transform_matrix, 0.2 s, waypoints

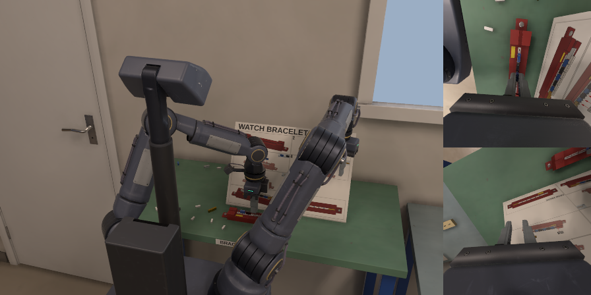R 441 -379 181, 0 0 -100, 26 97 0, 23. L 348 -129 51, 0 1 -100, 100 0 0, 5. Base. Camera -766 -379 887, 84 27 -47, 29 -96 -3
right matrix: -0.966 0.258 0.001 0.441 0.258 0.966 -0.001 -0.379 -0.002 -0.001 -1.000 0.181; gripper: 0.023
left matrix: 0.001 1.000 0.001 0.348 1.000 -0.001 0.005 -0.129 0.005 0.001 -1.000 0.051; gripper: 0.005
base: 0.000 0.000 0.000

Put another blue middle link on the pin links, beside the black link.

right matrix: -0.966 0.258 0.001 0.441 0.258 0.966 -0.002 -0.379 -0.002 -0.002 -1.000 0.181
left matrix: 0.000 1.000 0.002 0.348 1.000 0.000 0.005 -0.129 0.005 0.002 -1.000 0.050; gripper: 0.000
